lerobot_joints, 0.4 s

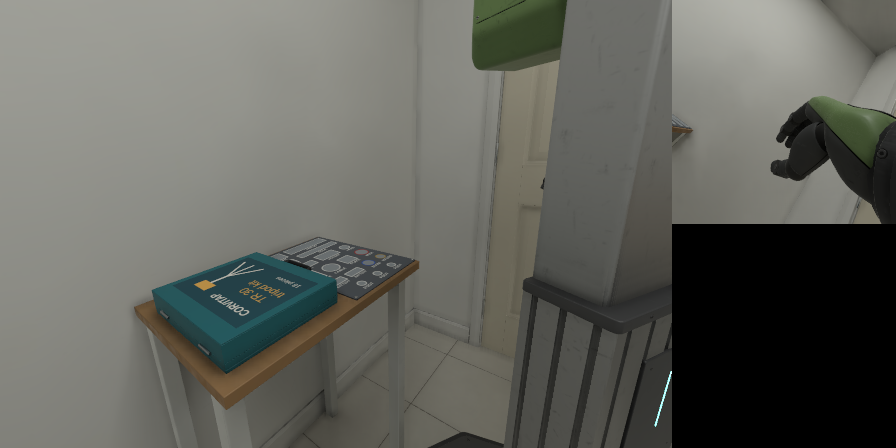R joints -28 44 54 84 31, 294 -417 970, 79 39 -48, 36 33 87, 28, tips 15 25 125, 23 68 126, 6 68 125, -10 40 66. Torso joints 882. Base. Camera -322 488 1159, 91 -33 -27, -35 -93 -6
{"j1.pos": -27.9, "j2.pos": 44.2, "j3.pos": 53.7, "j4.pos": 83.5, "j5.pos": 31.2, "grip.pos": 29, "thumb_x.pos": 15.1, "thumb_y.pos": 25.2, "thumb_z.pos": 124.5, "index_x.pos": 23.3, "index_y.pos": 68.0, "index_z.pos": 125.8, "middle_x.pos": 6.0, "middle_y.pos": 68.2, "middle_z.pos": 125.4, "ring_x.pos": -9.9, "ring_y.pos": 40.3, "ring_z.pos": 65.9, "t1.pos": 881.7, "forward.pos": 0.0, "left.pos": 0.0, "turn_left.pos": 0.0}

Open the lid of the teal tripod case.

{"j1.pos": -28.0, "j2.pos": 44.1, "j3.pos": 53.6, "j4.pos": 83.6, "j5.pos": 31.2, "grip.pos": 29, "thumb_x.pos": 14.7, "thumb_y.pos": 25.7, "thumb_z.pos": 124.9, "index_x.pos": 23.3, "index_y.pos": 68.2, "index_z.pos": 125.8, "middle_x.pos": 6.0, "middle_y.pos": 68.4, "middle_z.pos": 125.5, "ring_x.pos": -9.9, "ring_y.pos": 40.3, "ring_z.pos": 66.0, "t1.pos": 881.7, "forward.pos": 0.7, "left.pos": 0.0, "turn_left.pos": 1.5}
